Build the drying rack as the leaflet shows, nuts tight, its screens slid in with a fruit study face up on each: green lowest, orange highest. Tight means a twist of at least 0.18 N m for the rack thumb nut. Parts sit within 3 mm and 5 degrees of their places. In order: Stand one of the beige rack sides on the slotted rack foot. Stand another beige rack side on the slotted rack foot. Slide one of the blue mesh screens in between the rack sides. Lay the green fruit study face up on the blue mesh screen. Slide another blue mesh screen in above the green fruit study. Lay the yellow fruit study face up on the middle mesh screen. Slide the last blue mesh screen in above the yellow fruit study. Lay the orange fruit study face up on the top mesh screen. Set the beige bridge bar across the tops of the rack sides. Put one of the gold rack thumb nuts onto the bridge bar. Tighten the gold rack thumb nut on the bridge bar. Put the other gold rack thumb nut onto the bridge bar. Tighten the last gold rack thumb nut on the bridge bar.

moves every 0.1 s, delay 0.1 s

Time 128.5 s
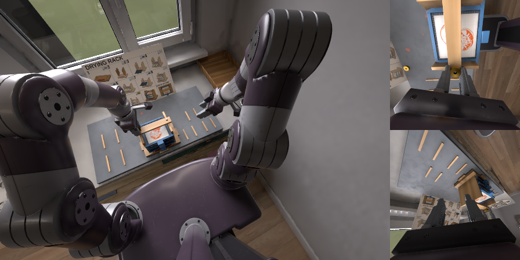C564 R505643344445582513476500403048e533537299 L434652323500600501523501403024e441544276

L500500498500558501500
L500501498500558500500
Re500500499 L500501498500559500500e499498504
L500501498500559501500
L500501498500559501500
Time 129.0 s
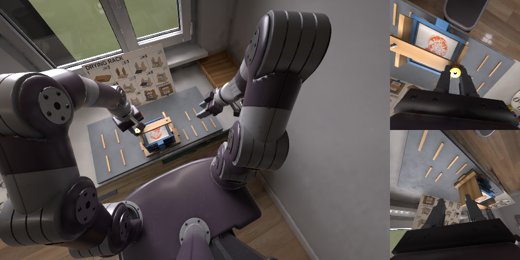C564 R505644344445582513476500403048e533538299 L434653323500600501418501443024e441545276

L500501498500558501500
L499501498500559501500
L499501498500559501500
L499501498500558501500
L500501498500558501500
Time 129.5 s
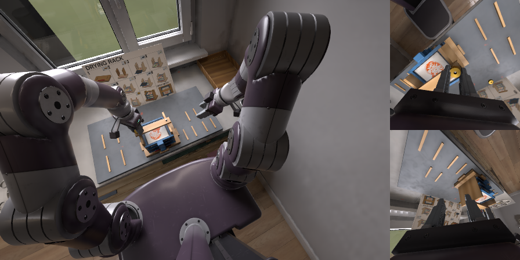C564 R505644344445582513476500403048e533538299 L434653324501600501411500546024e441544276

L500500498500558501500
L500500498500559501500
L499500498500559501500
L499500498500559501500
L499500498500559501500
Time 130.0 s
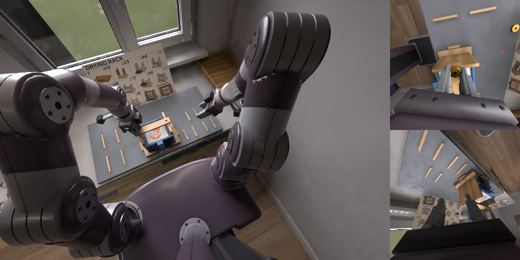C564 R505644344445582514476500403048e532538299 L434653323500600501500499600024e441545276

L499500499500559501500
L499500499500558501500
L499500499500554501500
L499500499500534501500
L499500499499513500500
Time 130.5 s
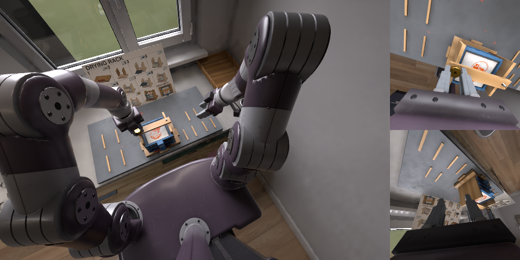C564 R505644344445582514476500403048e532538299 L434653323500600502585499552024e441545276

hold
hold
L500500500500499501512
hold
L499500499500500500500
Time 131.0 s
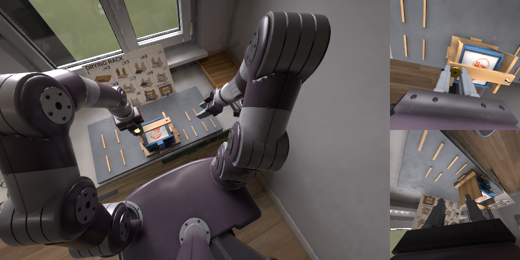C564 R505644344445582514476500403048e533538299 L434653323500600501588500548036e441545276

hold
L500499499500496500500
L500499499500476500500
L500499499500454500500
L500499499500443500500
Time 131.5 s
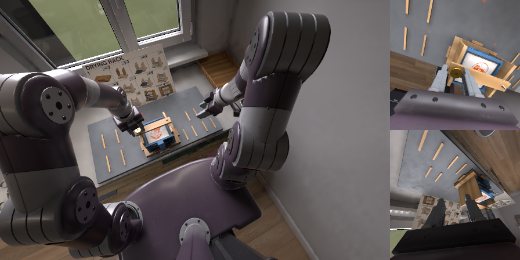C564 R505644344445582513476500403048e533538299 L434653323500600501574500568036e441545276

L500499499500442499500
L500499499500442499500
L500500499500441500500
L500499499500442500500
L500499499500441499500
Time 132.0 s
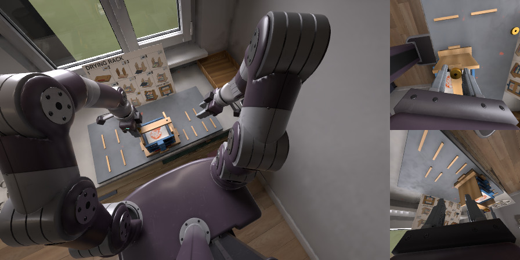C564 R505644344445582513476500403048e533538299 L434653323500600501475499597036e441545276

L500499499500441499500
L500499499500442500500
L500499499500442500500
L500499499500441499500
L499499499500442499500
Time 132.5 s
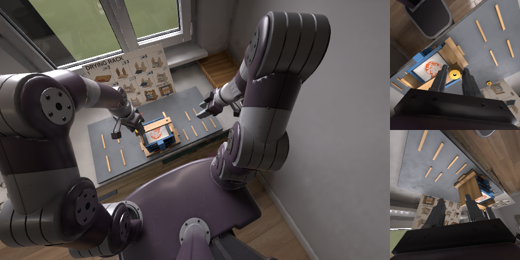C564 R505644344445582513476500403048e533538299 L434653323499600501402499522036e441545276

L499500499500442499500
L500500499500441499500
L500499499500441499500
L500499499500441499500
L500499499500441499500
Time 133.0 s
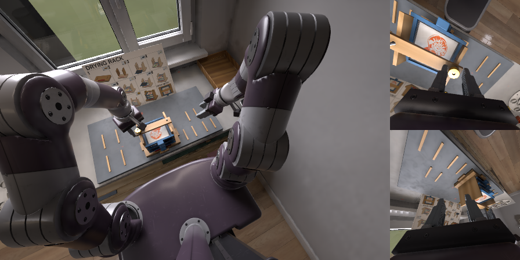C564 R505644344445582513476500403048e533538299 L434653323500600501436501423036e441545276

L500499499500442500500
L500499499500442500500
L500499499500442499500
L500500499500441499500
L500500498500442500500
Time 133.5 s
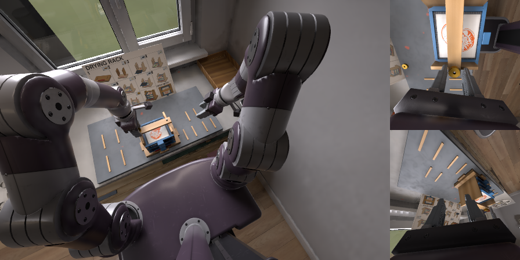C564 R505644344445582513476500403048e533538299 L434653323500600501538501408036e441545276

L500499499500446500500
L500499499500465500500
L500499499500488500464
hold
hold
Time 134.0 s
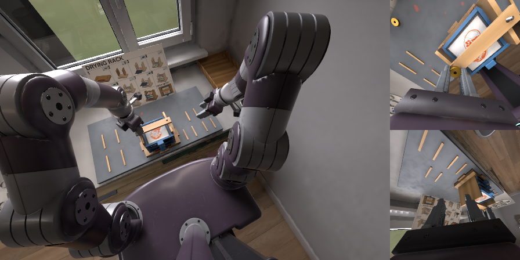C564 R505644344445582513476500403048e533538299 L434653323500600501585501448025e441545276

hold
L500499499500504500500
L500499499501524500500
L500499499501546500500
L500499499500556500500
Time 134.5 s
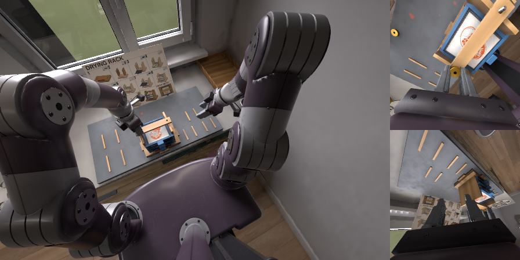C564 R505644344445582513476500403048e533538299 L434653323500600501570501429024e441545276

L500500499500558500500
L500500498500558500500
L500500498500559500500
L500500498500559500500
L500500498500558500500
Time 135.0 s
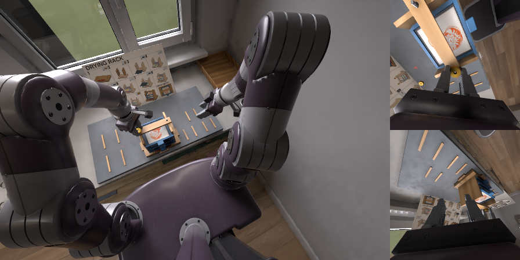C564 R505644344445582513476500403048e533538299 L434653323500600501470501405024e441545276

L500500498500559501500
L500500497500559501500
L500500497500558501500
L500501498500558501500
L500501498499558501500
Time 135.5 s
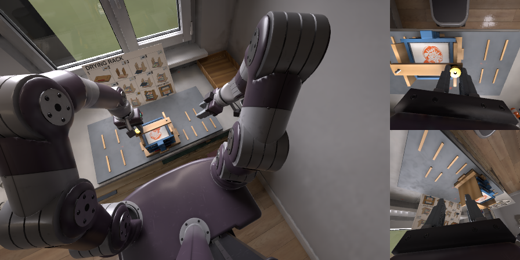C564 R505644344445582513476500403048e533538299 L434653323500600502402501482024e441545276

L499501498499559501500
L499500498500559501500
L499500497500559501500
L500500498500558501500
L500500498500559501500
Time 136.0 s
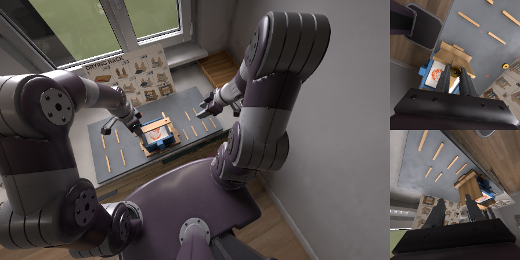C564 R505644344445582513476500403048e533538299 L434653323500600501439500579024e441545276

L500500498500559501500
L500500498500558501500
L499500499500558501500
L499500499500558501500
L499500499500559500500
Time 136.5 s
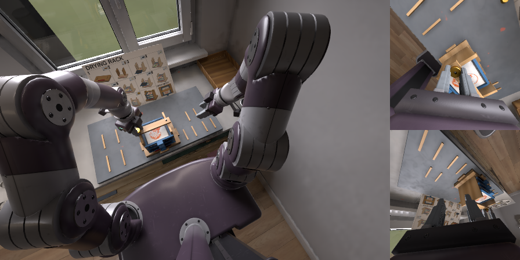C564 R505644344445582514476500403048e532538299 L434653323500600501542499591024e441545276

L499500499500555501500
L499500500500534501500
L499500500500512500500
L499500500500502500500
hold
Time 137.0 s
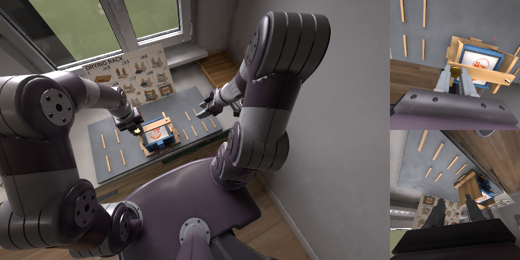C564 R505644344445582514476500403048e532538299 L434653323500600501588499548024e441545276

L499500500500500500512
hold
hold
hold
L501499498500496500500
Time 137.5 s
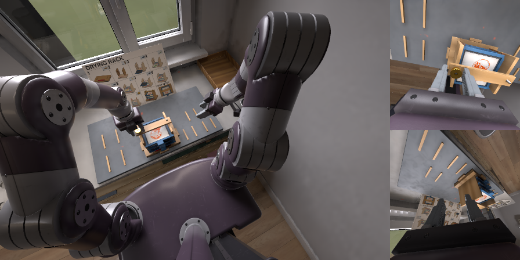C564 R505644344445582513476500403048e533538299 L434654323500600501588499548036e441545276

L500499498500476500500
L500499499500455500500
L500499499500445500500
L500499499500443499500
L500499499500442499500
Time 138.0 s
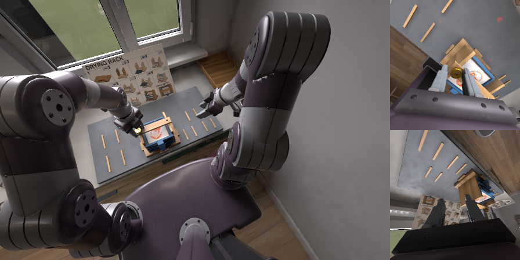C564 R505644344445582513476500403048e533538299 L434654323500600501540499592036e441545276

L500498499499442500500
L500498499499443500500
L500499499500443499500
L500499499500443499500
L500499499500443499500
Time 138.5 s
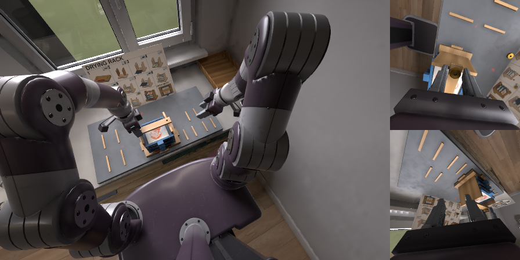C564 R505644344445582513476500403048e533538299 L434653323500600501438499579036e441545276

L500499499500442500500
L500500498500442500500
L500499499500442499500
L499499499500443499500
L499499499500442499500
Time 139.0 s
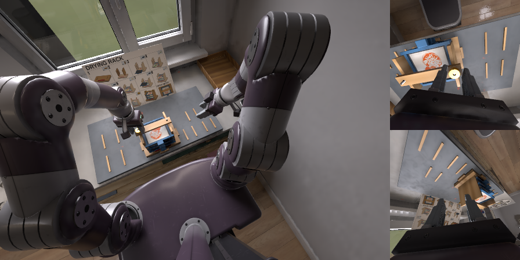C564 R505644344445582513476500403048e533538299 L434653323500600501401500484036e441545276

L500500499500443499500
L500499499500443499500
L500499499500443500500
L500499499500443500500
L500500499500443499500
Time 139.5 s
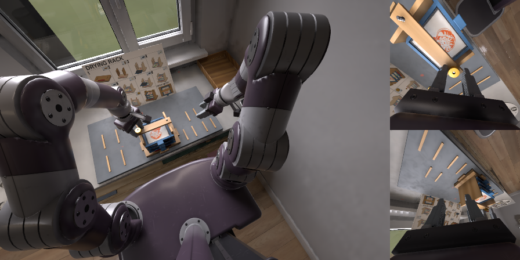C564 R505644344445582513476500403048e533538299 L434653323499600501467501406036e441545276

L500500499500442499500
L500499498500446499500
L500499498500467500500
L500499499500488500464
hold
